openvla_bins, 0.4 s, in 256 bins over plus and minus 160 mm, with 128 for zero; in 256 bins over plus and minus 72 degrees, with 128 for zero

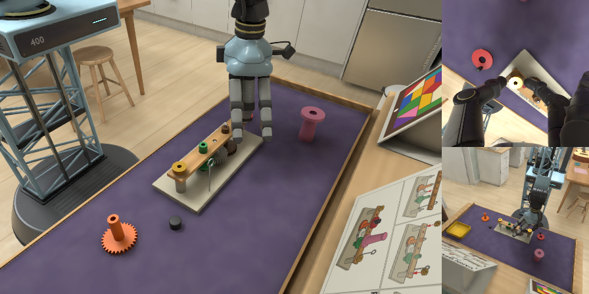R 51 -92 684, -3 76 65, 11 65 -75, 33, tips 0 -29 176, 30 125 157, 0 27 178, -30 122 159. Camera 1277, 4 -76 -65

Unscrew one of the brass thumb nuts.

128 128 128 126 183 176 41 128 131 128 128 128 128 128 125 128 128 128 129
